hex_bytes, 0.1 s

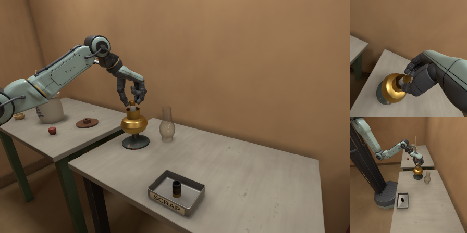R -189 256 801, -1 100 3, 73 -1 68, 33, tips 19 30 149, 31 82 150, 8 81 150, -13 49 75. Camera 463, 0 38 92, 100 1 0

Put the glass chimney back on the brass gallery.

801807792800800800AAB8007E480080381E800800817800800800800
